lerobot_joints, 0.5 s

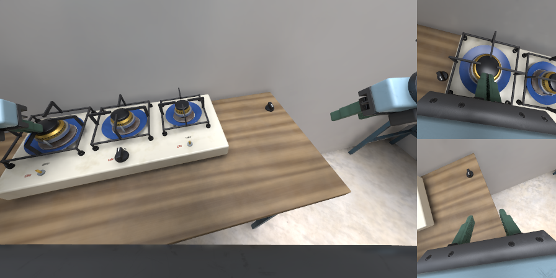R joints 123 76 -72 132 -98 87 51, 461 -324 177, 49 4 -87, 8 -100 0, 56. L joints 110 90 -70 128 -109 78 53, 461 445 128, 51 12 -85, 24 -97 0, 3. Torso joints 375. Base. Head 0 52. Camera 201 0 419, 62 0 -79, 0 -100 0
{"right_j1.pos": 123.1, "right_j2.pos": 75.6, "right_j3.pos": -72.4, "right_j4.pos": 131.9, "right_j5.pos": -98.5, "right_j6.pos": 86.9, "right_j7.pos": 51.3, "right_grip.pos": 51, "left_j1.pos": 109.7, "left_j2.pos": 90.2, "left_j3.pos": -70.3, "left_j4.pos": 128.2, "left_j5.pos": -108.7, "left_j6.pos": 78.3, "left_j7.pos": 53.3, "left_grip.pos": 3, "t1.pos": 374.6, "forward.pos": 0.0, "left.pos": 0.0, "turn_left.pos": 0.0, "pan.pos": 0.1, "tilt.pos": 52.0}

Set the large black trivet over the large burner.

{"right_j1.pos": 123.0, "right_j2.pos": 75.6, "right_j3.pos": -72.4, "right_j4.pos": 131.8, "right_j5.pos": -98.5, "right_j6.pos": 86.9, "right_j7.pos": 51.3, "right_grip.pos": 51, "left_j1.pos": 109.2, "left_j2.pos": 90.4, "left_j3.pos": -70.6, "left_j4.pos": 128.5, "left_j5.pos": -109.4, "left_j6.pos": 77.6, "left_j7.pos": 53.6, "left_grip.pos": 18, "t1.pos": 374.6, "forward.pos": 0.0, "left.pos": 0.0, "turn_left.pos": 0.0, "pan.pos": 0.3, "tilt.pos": 52.0}
